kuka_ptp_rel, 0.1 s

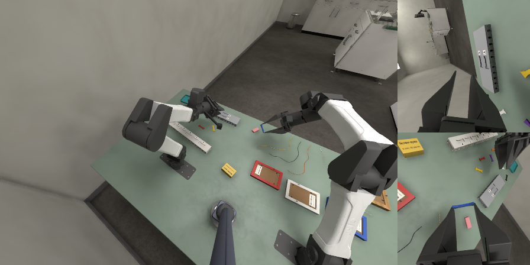R joints 26 43 54 74 47 51, 401 26 152, -20 66 -72, 43 72 55, 39. L joints -10 -23 154 -17 69 62, 403 264 118, 90 -20 -40, -30 39 -87, 30. Camera -101 44 637, 48 36 -80, 60 -80 0

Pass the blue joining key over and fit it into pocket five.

R: PTP_REL {A1 -0.69, A2 0.79, A3 0.00, A4 0.58, A5 -2.34, A6 0.82}
R: GRIP(28.7)
L: PTP_REL {A1 3.93, A2 0.41, A3 1.63, A4 -4.70, A5 1.84, A6 -0.28}
